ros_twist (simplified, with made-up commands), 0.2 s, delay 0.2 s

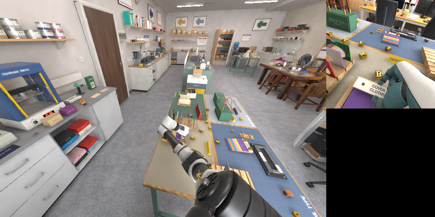R 380 -637 78, 21 -37 -90, -86 -52 1, 13, tips 15 26 124, 15 65 126, 7 44 67, -10 42 59, -21 41 54. Base. Head -46 32. Camera 55 -70 712, 59 -60 -54, -72 -70 0

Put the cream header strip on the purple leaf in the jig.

twist: {linear: {x: 0.000, y: 0.000, z: 0.000}, angular: {x: 0.00, y: 0.00, z: 0.00}}
gripper: {position: 0.000}
thumb: {thumb_x: 0.000, thumb_y: 0.000, thumb_z: 0.000}
index: {index_x: 0.000, index_y: 0.000, index_z: 0.000}
middle: {middle_x: 0.000, middle_y: 0.000, middle_z: 0.000}
ring: {ring_x: 0.000, ring_y: 0.000, ring_z: 0.000}
little: {little_x: 0.000, little_y: 0.000, little_z: 0.000}
cmd_vel: {linear: {x: 0.000, y: 0.000}, angular: {z: 0.00}}
head: {pan: 0.00, tilt: 0.00}
